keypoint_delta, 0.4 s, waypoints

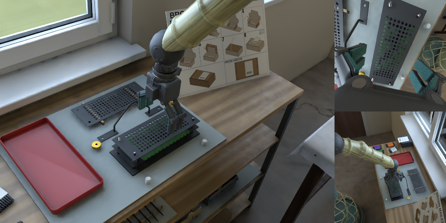R 42 685 744, -1 100 -1, 68 0 -74, 112. Base. Camera 798, 6 66 75, 100 -9 0

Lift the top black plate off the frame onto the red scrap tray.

R499555498500500503500500503 B500500500
